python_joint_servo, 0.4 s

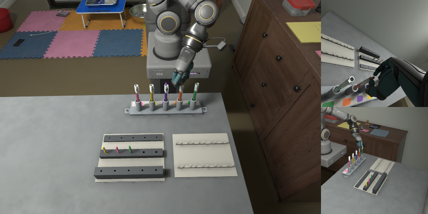R joints -84 -28 -53 139 -73 68 109, 383 29 141, 8 -7 -99, 77 -63 11, 6, tips 15 26 90, 15 53 92, 5 36 62. Torso joints 527. Base. Camera 839 -30 602, -62 -1 -79, 0 100 -2
arm.servo_j([-1.475, -0.492, -0.916, 2.429, -1.268, 1.190, 1.903])
arm.gripper.move(0.006)
arm.move_thumb(0.015, 0.026, 0.090)
arm.move_index(0.015, 0.053, 0.092)
arm.move_middle(0.005, 0.036, 0.062)
torso.move(0.527)
base.move(0.000, 0.000, 0.000)

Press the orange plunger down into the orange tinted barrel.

arm.servo_j([-1.471, -0.506, -0.909, 2.415, -1.256, 1.199, 1.877])
arm.gripper.move(0.007)
